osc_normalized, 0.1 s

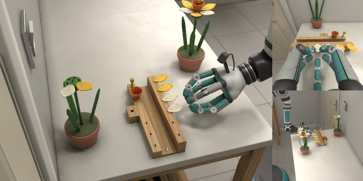R 621 -39 69, 91 -3 -41, -35 -58 -74, 29, tips 0 -23 146, 22 -8 147, 13 18 146, -13 19 146, -22 -7 147. Base. Camera 945 543 704, -20 -71 -68, -96 27 0

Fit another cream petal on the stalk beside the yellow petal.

[-0.002, 0.001, -0.004, -0.008, -0.007, 0.009, 0.62, 0.000, 0.000, 0.000, 0.000, 0.000, 0.000, 0.000, 0.000, 0.000, 0.000, 0.000, 0.000, 0.000, 0.000, 0.000, 0.000, 0.000, 0.000]
